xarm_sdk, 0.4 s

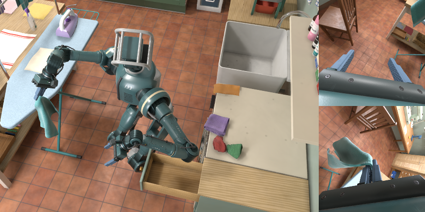R 566 -69 1259, 69 8 -72, 71 10 70, 4. L 417 301 1049, 64 -37 -67, -50 -87 0, 90. Base. Camera 674 1077 2458, -37 -49 -79, -80 60 0
right.set_servo_cartesian([565.6, -68.9, 1259.3, 135.9, 0.8, 97.4])
right.set_gripper_position(29)
left.set_servo_cartesian([416.6, 300.7, 1048.7, -179.6, -47.7, -30.0])
left.set_gripper_position(693)
base.move(0.0, 0.0, 0.0)

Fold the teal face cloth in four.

right.set_servo_cartesian([565.3, -68.7, 1259.5, 135.8, 0.8, 97.5])
right.set_gripper_position(50)
left.set_servo_cartesian([416.5, 300.8, 1048.7, -179.7, -47.7, -30.0])
base.move(0.0, 0.0, 12.7)
